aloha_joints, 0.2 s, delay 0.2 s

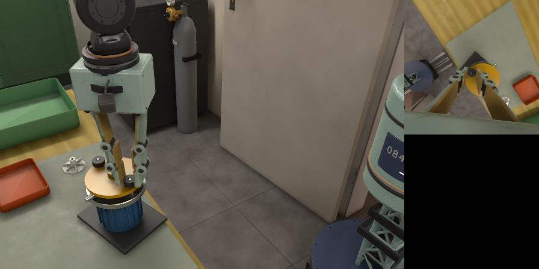R joints 12 43 91 0 46 117, 856 -170 183, 0 0 -100, 77 -63 0, 26. Torso joints 162. Camera 1039 391 671, -44 -70 -57, -84 54 0
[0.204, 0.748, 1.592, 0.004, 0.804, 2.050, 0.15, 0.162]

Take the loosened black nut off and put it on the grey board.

[0.204, 0.748, 1.590, 0.004, 0.806, 1.726, 0.09, 0.162]
